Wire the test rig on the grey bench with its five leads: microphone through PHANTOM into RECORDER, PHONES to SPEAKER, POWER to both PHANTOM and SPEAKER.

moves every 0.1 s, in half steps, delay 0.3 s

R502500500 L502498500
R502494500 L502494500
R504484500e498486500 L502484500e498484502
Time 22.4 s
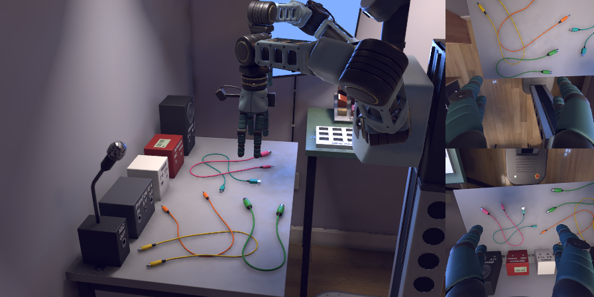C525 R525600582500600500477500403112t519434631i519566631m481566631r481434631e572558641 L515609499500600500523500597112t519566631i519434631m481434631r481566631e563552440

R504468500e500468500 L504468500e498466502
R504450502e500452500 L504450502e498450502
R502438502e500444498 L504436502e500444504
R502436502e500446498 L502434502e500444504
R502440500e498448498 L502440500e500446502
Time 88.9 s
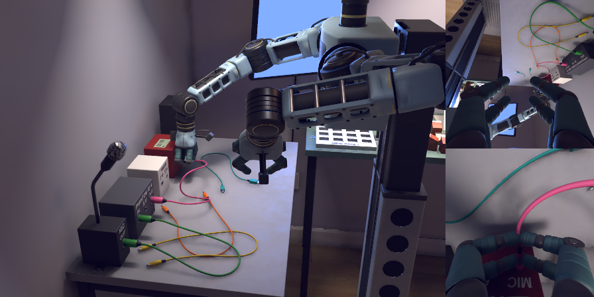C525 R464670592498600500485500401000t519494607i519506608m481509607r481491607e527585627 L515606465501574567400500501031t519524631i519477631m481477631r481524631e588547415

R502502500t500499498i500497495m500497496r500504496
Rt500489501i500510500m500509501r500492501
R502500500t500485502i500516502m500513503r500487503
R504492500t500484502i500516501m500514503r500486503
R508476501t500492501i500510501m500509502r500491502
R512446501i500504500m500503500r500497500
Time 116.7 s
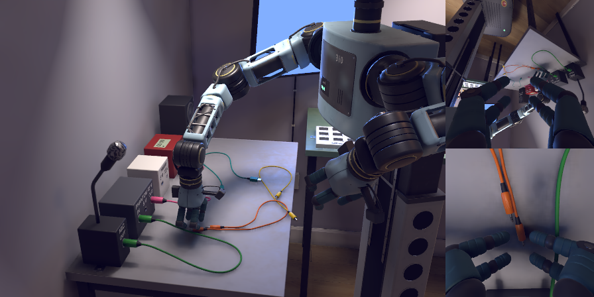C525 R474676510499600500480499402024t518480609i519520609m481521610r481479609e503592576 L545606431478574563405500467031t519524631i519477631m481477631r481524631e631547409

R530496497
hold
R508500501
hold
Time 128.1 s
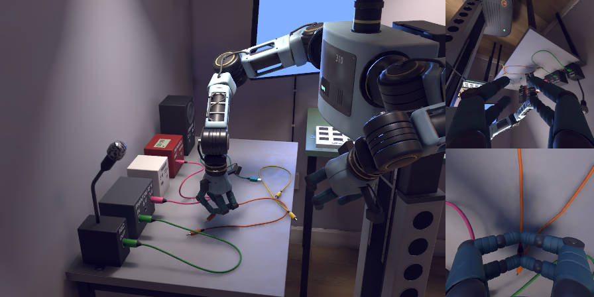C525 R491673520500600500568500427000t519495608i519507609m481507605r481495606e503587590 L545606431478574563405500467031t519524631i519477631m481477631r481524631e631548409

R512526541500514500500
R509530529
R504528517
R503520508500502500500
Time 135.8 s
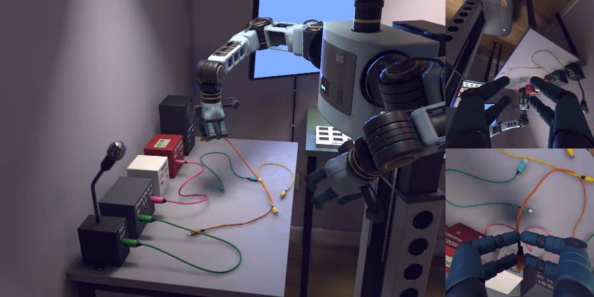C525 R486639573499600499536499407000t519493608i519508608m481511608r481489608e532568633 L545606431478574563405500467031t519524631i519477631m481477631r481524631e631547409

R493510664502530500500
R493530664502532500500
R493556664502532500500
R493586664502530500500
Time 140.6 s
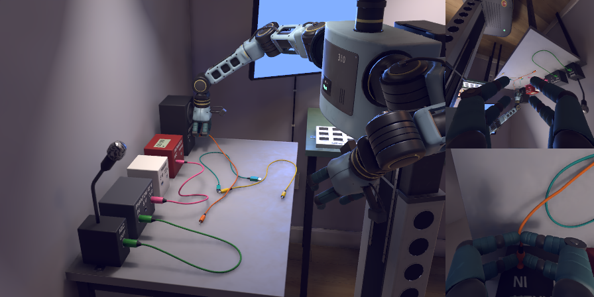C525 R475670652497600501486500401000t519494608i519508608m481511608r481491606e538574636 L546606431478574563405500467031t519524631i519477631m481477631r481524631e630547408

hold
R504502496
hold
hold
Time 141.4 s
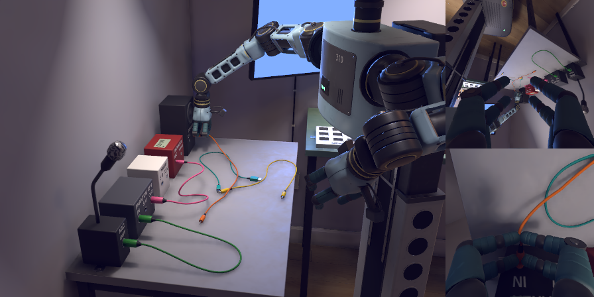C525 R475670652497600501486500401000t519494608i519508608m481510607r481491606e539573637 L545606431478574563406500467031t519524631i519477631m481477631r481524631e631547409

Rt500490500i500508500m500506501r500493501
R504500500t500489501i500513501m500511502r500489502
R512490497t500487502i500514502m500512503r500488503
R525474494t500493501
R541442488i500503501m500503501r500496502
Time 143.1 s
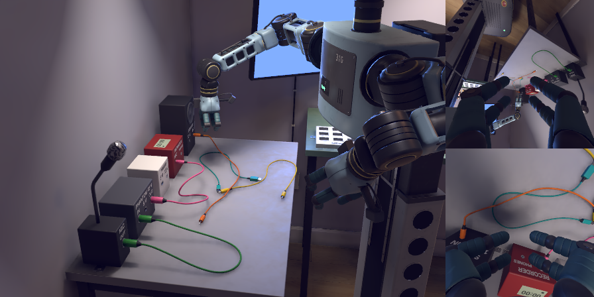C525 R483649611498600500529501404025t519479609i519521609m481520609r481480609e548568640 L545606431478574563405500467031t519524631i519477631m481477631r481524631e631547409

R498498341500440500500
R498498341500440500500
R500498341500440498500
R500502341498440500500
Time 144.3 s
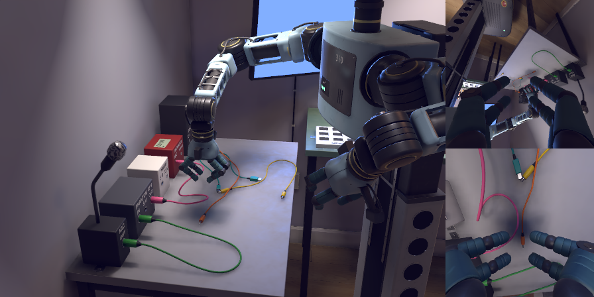C525 R482657534501600501596500472025t519479609i519521609m481520609r481480609e505580603 L545606431478574563406500467031t519524631i519477631m481477631r481524631e631547409

hold
hold
hold
hold
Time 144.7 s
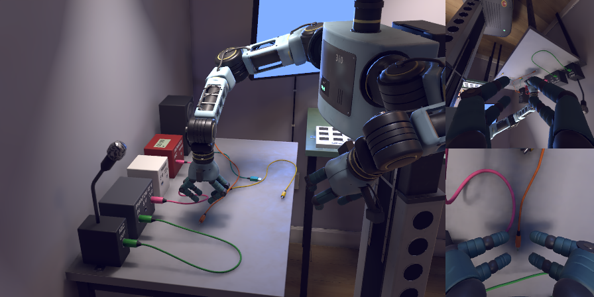C525 R482669529500600501598500479025t519479609i519521609m481520609r481480609e504586596 L545606431478574563405500467031t519524631i519477631m481477631r481524631e631547409

hold
hold
R502500504
R501500506
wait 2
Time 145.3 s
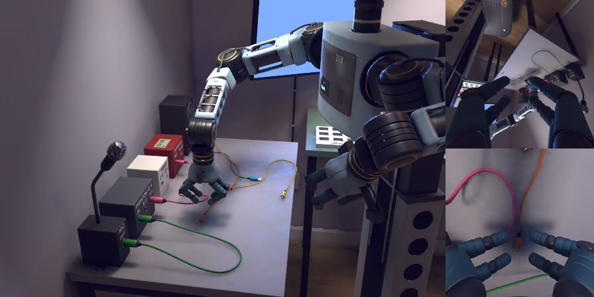C525 R482669529500600500598500478025t519479609i519521609m481520609r481480609e504586597 L545606431478574563405500467031t519524631i519477631m481477631r481524631e631547409

hold
hold
R501498494500502500500
R497500486
R495502473500506500500
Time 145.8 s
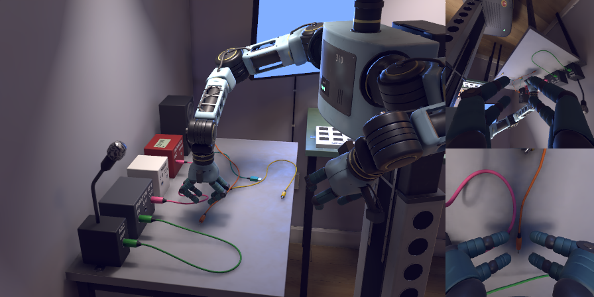C525 R482669529500600500598500478025t519479609i519521609m481520609r481480609e505586597 L545606431478574563405500467031t519524631i519477631m481477631r481524631e631547409

R493510465500508500500
R493520465500508500500
R495532471498508500500
R498542484
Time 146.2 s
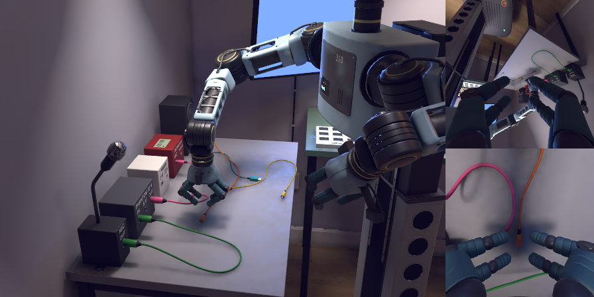C525 R481669526500600500597500476025t519479609i519521609m481520609r481480609e504587595 L545606431478574563405500467031t519524631i519477631m481477631r481524631e631547409

R499548494
R502544500500500502500
R502536502
R504524504
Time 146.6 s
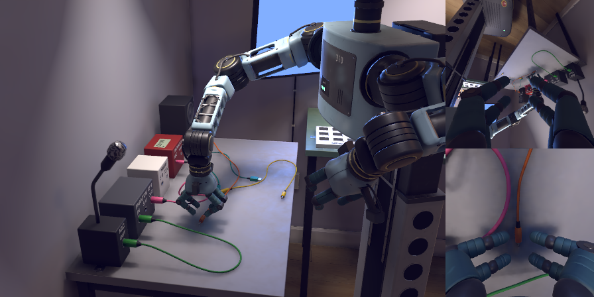C525 R480675522501600500596499472025t519479609i519521609m481520609r481480609e503590589 L545606431478574563405500467031t519524631i519477631m481477631r481524631e631547409

R505514507
R513506511e499494508
R520502520t500501501e500492518
R523500527
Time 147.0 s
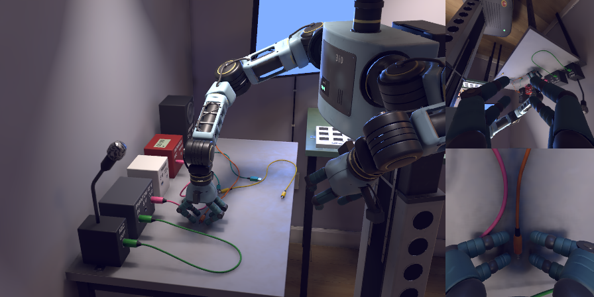C525 R480681522500600500596500473025t519479609i519521609m481520609r481480609e504594587 L545606431478574563405500467031t519524631i519477631m481477631r481524631e631547409

R525502529
R522504522
R516504518
hold
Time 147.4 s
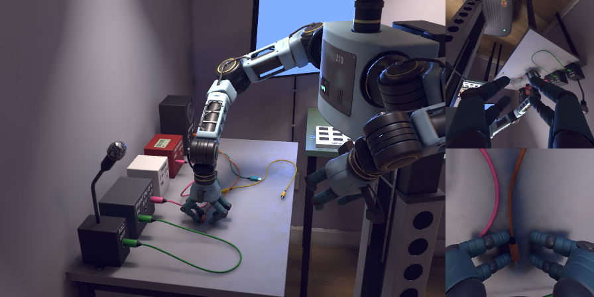C525 R483681525500600500596500473024t519480609i519520609m481520609r481480609e504592589 L545606431478574563405500467031t519524631i519477631m481477631r481524631e631548409

R505504507
Rt500499500i500501500
hold
hold
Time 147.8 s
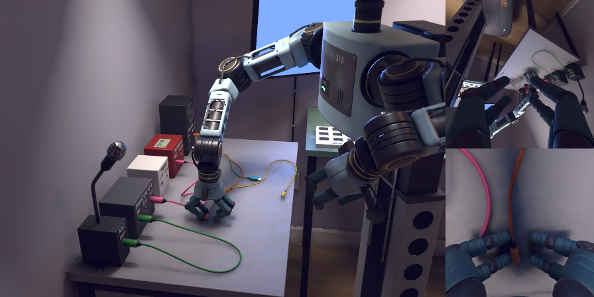C525 R485682527500600500596500473023t519480609i519520609m481520609r481480609e505592592 L545606431478574563405500467031t519524631i519477631m481477631r481524631e631548409

hold
R502494502
R502482502
R502460502
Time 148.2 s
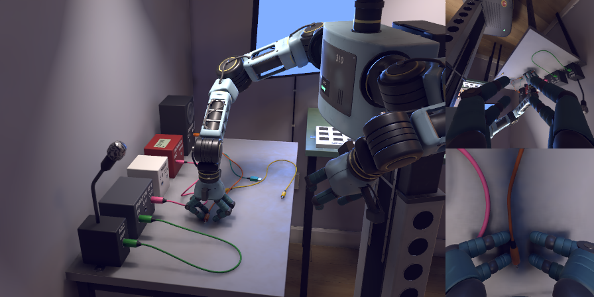C525 R486682527500600500596500473024t519480609i519520609m481520609r481480609e505592593 L545606431478574563405500467031t519524631i519477631m481477631r481524631e631548409

R502444502
R502446502
R500458502
R502476502
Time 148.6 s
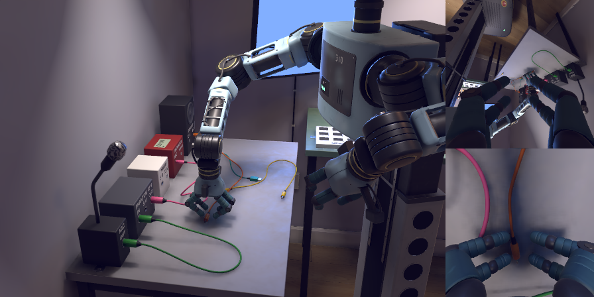C525 R486677527500600500596500472025t519480609i519521609m481520609r481480609e505590594 L545606431478574563405500467031t519524631i519477631m481477631r481524631e631548409

hold
hold
hold
R497504508500494500500
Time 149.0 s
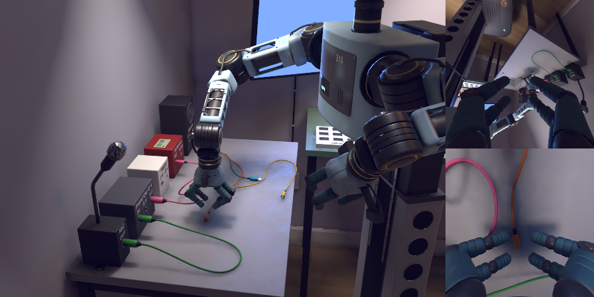C525 R486671527500600500596500473025t519480609i519521609m481520609r481480609e505588596 L545606431478574563405500467031t519524631i519477631m481477631r481524631e631548409

R493510513500486500500
R490522519500482500500
R492534519500484500500
R495544514500488500500
R499548506
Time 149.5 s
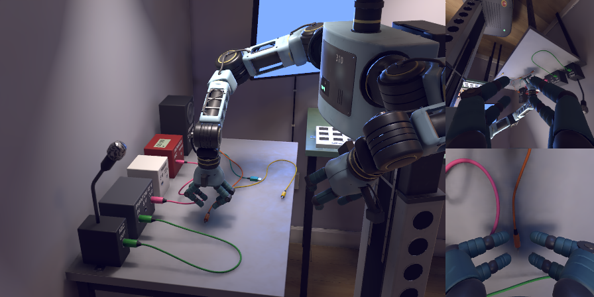C525 R485672528500600500597500475025t519480609i519521609m481520609r481480609e505588596 L545606431478574563405500467031t519524631i519477631m481477631r481524631e631548409

R502540502
R502528502
R502516502
hold
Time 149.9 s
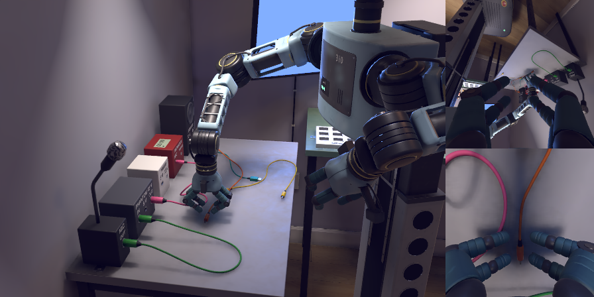C525 R484678530500600500599500483025t519480609i519521609m481520609r481480609e505590596 L545606431478574563405500467031t519524631i519477631m481477631r481524631e631548409

hold
hold
Rt500505500i500495500m500495500r500505500
R502506502
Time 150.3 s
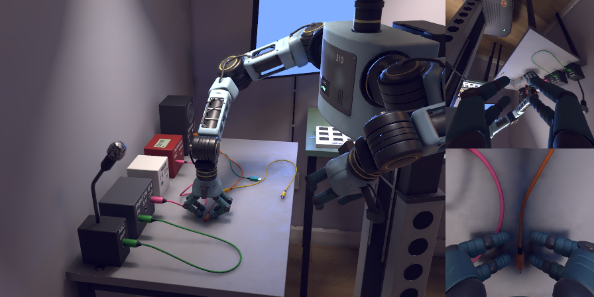C525 R484682530500600500599500483025t519480609i519521609m481520609r481480609e506592595 L545606431478574563405500467031t519524631i519477631m481477631r481524631e631547409

hold
R502506502t500504501i500496501m500496501r500504501
Rt500504501i500496501m500496501r500504501
Rt500504501i500496501m500496501r500504501
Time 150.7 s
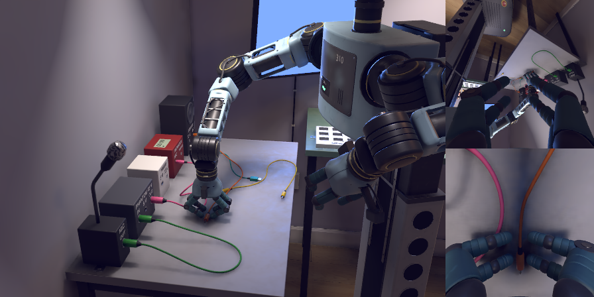C525 R484682530500600500599500484016t519484608i519516608m481516608r481484608e506592595 L545606431478574563405500467031t519524631i519477631m481477631r481524631e631548409

Rt500504501i500496501m500496501r500504501
Rt500504501i500496501m500501501r500499501
Rt500505501i500496501
Rt500505500i500495500
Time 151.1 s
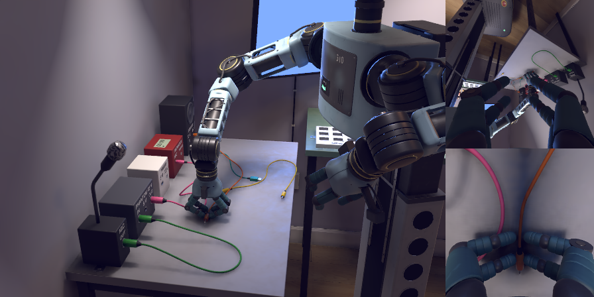C525 R484682530500600500599500484008t519489609i519512608m481512608r481488608e506592594 L545606431478574563405500467031t519524631i519477631m481477631r481524631e631548409

Rt500505500i500495500
Rt500501500
Rt500502498i500496497m500496498r500504498
Rt500505496i500492494m500492495r500508495
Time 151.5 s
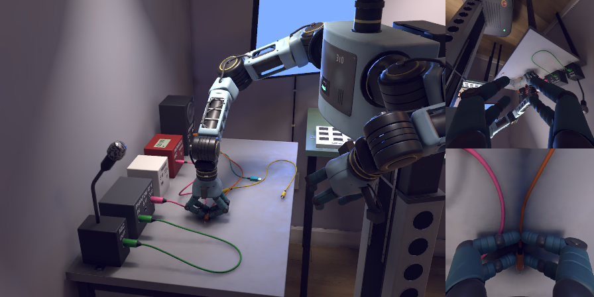C525 R484682530500600500599500484000t519494609i519508609m481513609r481487609e506592594 L545606431478574563405500467031t519524631i519477631m481477631r481524631e631548409

Rt500507494i500489491m500489492r500512492
Rt500507495i500490492m500490493r500510493
Ri500490493
Rm500491494r500509494
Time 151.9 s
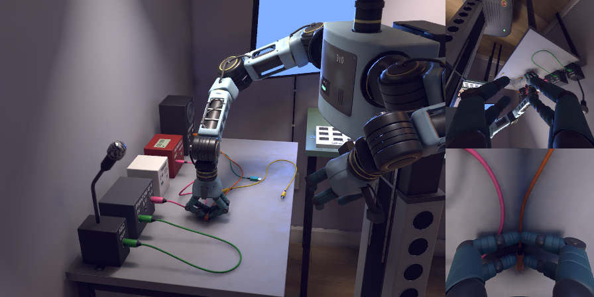C525 R484682530500600500599500484000t519494608i519507608m481511607r481489607e506592594 L545606431478574563405500467031t519524631i519477631m481477631r481524631e631548409

R502502502
R502492502
R502474502
R502442502
R500412504e492454523
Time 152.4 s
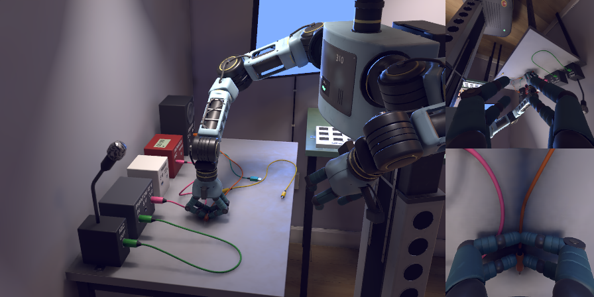C525 R484682530500600500599500483000t519495607i519507607m481511607r481489607e506592594 L545606431478574563405500467031t519524631i519477631m481477631r481524631e631548409

R497382508
R495362514
R492350521500504498500
R489348529500512498500
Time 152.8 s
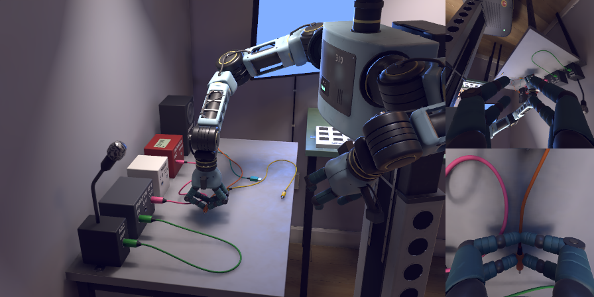C525 R484672530500600500599500483000t519495608i519507608m481511607r481489607e505588597 L545606431478574563405500467031t519524631i519477631m481477631r481524631e631548409

R494352542500528498500
R500362558502544498500e524442557
R514378584502558498500e543448575
R524398605502568498500e561454589
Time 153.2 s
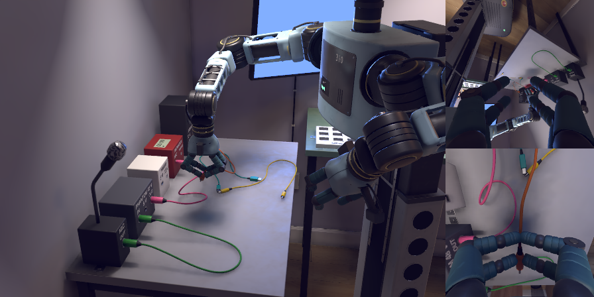C525 R482647534500600500598500479000t519495608i519507608m481511607r481489607e505577604 L545606431478574563405500467031t519524631i519477631m481477631r481524631e631547409

R534424620500574498500
R539446629500576498500
R543466631502576498500
R543478631502576496500
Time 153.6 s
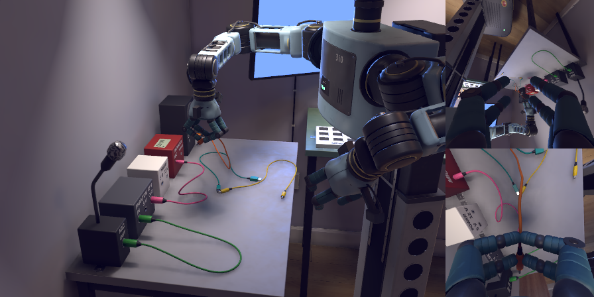C525 R484627548499600500586500448000t519495608i519507608m481511607r481489607e512568616 L545606431478574563405500467031t519524631i519477631m481477631r481524631e631547409

R543486627502576496500
R541490627502576496500
R542496625502576498500
R542500623502576498500
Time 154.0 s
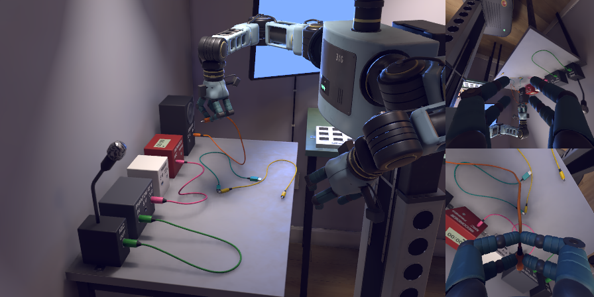C525 R491621572500600500551500414000t519495608i519507608m481511607r481489607e535566635 L545606431478574563405500467031t519524631i519477631m481477631r481524631e630547408

R544508621500572498500e624498525
R546514621500568498500e623500515
R550522626502552498500e622502504
R553528630502536498500e623500496
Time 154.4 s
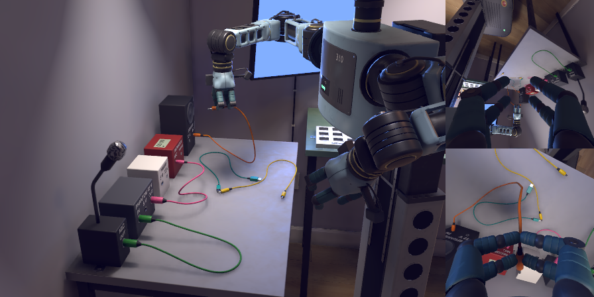C525 R498621593501600499509499400000t519495608i519507608m481511607r481489607e556565642 L545606431478574563405500467031t519524631i519477631m481477631r481524631e630547408

R559534633e616500488
R563540635
R563548635502502500500
R557560630i500491493
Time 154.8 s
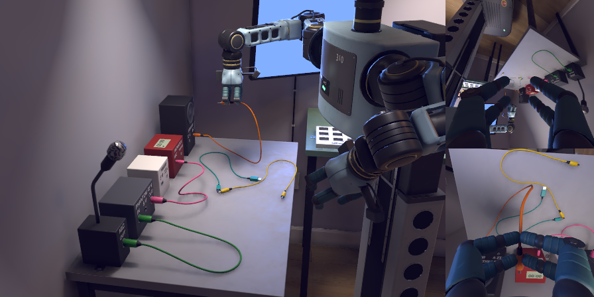C525 R505625612501600499485499401000t519495608i519507608m481511607r481489607e572565642 L545606431478574563405500467031t519524631i519477631m481477631r481524631e631547409

R538578620e529500491
R512598602e487508505
R470612561e440514520
R432616517e399518526 Le504506500
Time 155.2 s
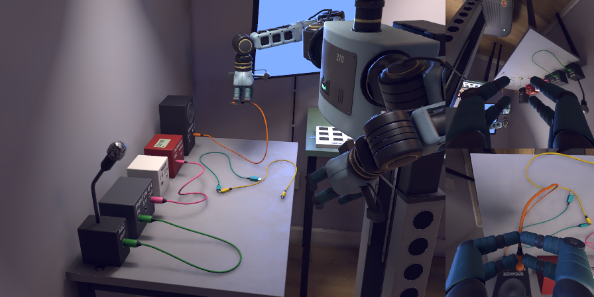C525 R516635636501600499483499401000t519495608i519507608m481511607r481489607e589564638 L545606431478574563405500467031t519524631i519477631m481477631r481524631e631547409

R402604474e369520523
R387584444
R383562422
R387544406
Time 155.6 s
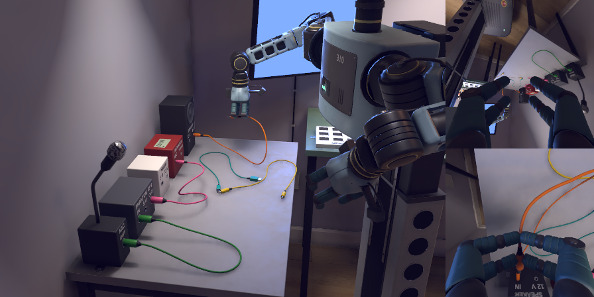C525 R510652643502600499483499401000t519495608i519507608m481511607r481489607e581566641 L545606431478574563406500467031t519524631i519477631m481477631r481524631e631548409

R393532391
R401526383
R419528385
R440532397
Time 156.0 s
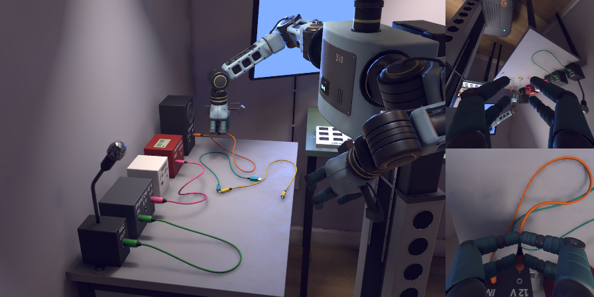C525 R491662631502600500483500401000t519495608i519507608m481511607r481489607e557568642 L545606431478574563406500467031t519524631i519477631m481477631r481524631e631548409

R462530422
R479524448
R491514473
hold
